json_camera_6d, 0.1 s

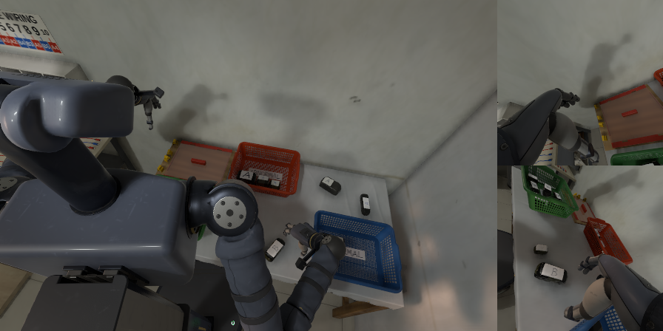R 177 297 892, -1 60 80, -54 -68 50, 77, tips 15 1 125, 24 93 126, 7 93 126, -10 40 66, -22 39 59. L -362 -191 897, -2 60 80, 1 80 -60, 96, tips 15 12 123, 21 -106 124, 4 -106 125, -13 -107 122, -28 -104 102. Base. Camera 1780, 2 -60 -80
{"right": {"position": [0.177, 0.297, 0.892], "rotation": [-0.844, 0.423, -0.330, -0.536, -0.680, 0.500], "gripper": 0.077, "thumb": [0.015, 0.001, 0.125], "index": [0.024, 0.093, 0.126], "middle": [0.007, 0.093, 0.126], "ring": [-0.010, 0.040, 0.066], "little": [-0.022, 0.039, 0.059]}, "left": {"position": [-0.362, -0.191, 0.897], "rotation": [1.000, 0.002, 0.021, 0.011, 0.803, -0.596], "gripper": 0.096, "thumb": [0.015, 0.012, 0.123], "index": [0.021, -0.106, 0.124], "middle": [0.004, -0.106, 0.125], "ring": [-0.013, -0.107, 0.122], "little": [-0.028, -0.104, 0.102]}, "base": [0.000, 0.000, 0.000]}

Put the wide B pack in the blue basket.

{"right": {"position": [0.138, 0.299, 0.908], "rotation": [-0.750, 0.524, -0.404, -0.662, -0.605, 0.442], "gripper": 0.077, "thumb": [0.015, 0.001, 0.125], "index": [0.024, 0.093, 0.126], "middle": [0.007, 0.092, 0.125], "ring": [-0.010, 0.040, 0.066], "little": [-0.021, 0.039, 0.059]}, "left": {"position": [-0.362, -0.190, 0.897], "rotation": [1.000, 0.002, 0.021, 0.011, 0.803, -0.596], "gripper": 0.096, "thumb": [0.015, 0.012, 0.123], "index": [0.021, -0.106, 0.124], "middle": [0.004, -0.106, 0.125], "ring": [-0.013, -0.107, 0.122], "little": [-0.028, -0.104, 0.102]}, "base": [0.000, 0.000, 0.000]}
